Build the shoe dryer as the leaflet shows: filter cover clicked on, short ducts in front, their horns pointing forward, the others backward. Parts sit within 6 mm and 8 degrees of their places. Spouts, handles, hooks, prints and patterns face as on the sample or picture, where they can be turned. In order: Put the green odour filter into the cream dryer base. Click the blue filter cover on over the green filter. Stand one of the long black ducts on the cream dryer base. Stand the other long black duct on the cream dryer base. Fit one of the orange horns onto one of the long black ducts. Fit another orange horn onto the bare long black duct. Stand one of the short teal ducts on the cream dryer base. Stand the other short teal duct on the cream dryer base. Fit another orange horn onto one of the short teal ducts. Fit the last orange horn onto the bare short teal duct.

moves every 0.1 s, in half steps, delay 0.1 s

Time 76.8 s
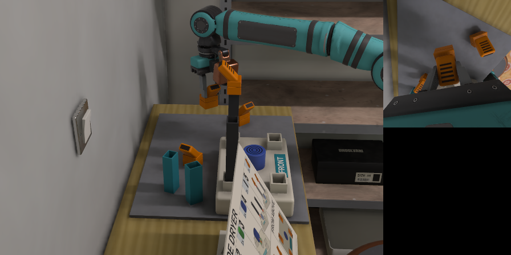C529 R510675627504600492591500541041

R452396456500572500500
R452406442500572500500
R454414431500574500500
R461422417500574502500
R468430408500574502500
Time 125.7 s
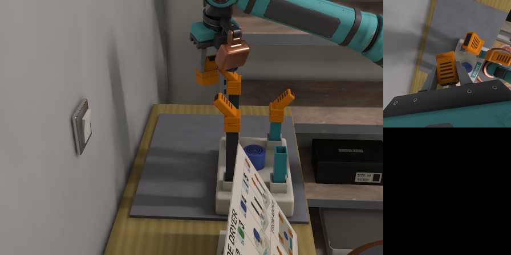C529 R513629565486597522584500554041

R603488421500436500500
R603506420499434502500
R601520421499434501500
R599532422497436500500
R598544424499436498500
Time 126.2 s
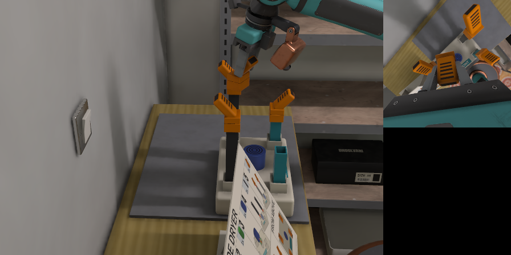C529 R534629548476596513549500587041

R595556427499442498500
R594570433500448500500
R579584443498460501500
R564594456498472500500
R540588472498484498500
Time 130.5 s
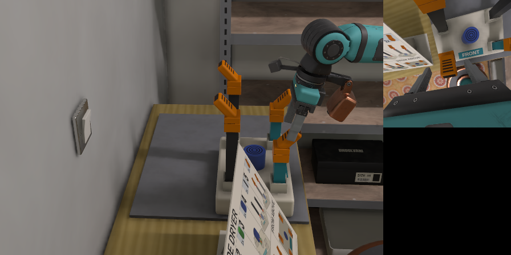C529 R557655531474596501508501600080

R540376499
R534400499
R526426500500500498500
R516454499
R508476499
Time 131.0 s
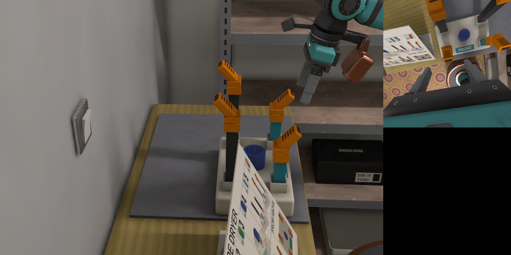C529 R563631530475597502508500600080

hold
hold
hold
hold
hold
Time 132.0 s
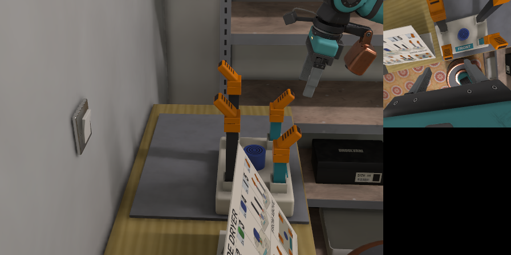C529 R564629530475597502508500600080

done
